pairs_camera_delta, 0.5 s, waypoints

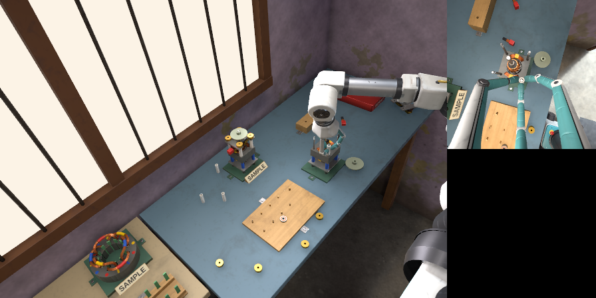R 382 -3 1177, 33 44 84, 53 64 -55, 9, tips 0 -12 200, 11 6 201, -8 3 199. Base. Camera 1004, -15 -72 -68

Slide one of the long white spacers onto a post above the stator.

position x=+1 y=+3 z=+2 rotation rx=+0.0 ry=-0.1 rz=+0.0 grip=-9 thumb thumb_x=+0 thumb_y=+1 thumb_z=+0 index index_x=-2 index_y=-3 index_z=-1 middle middle_x=+1 middle_y=+1 middle_z=+0 | base forward=+0 left=+0 turn_left=+0.0
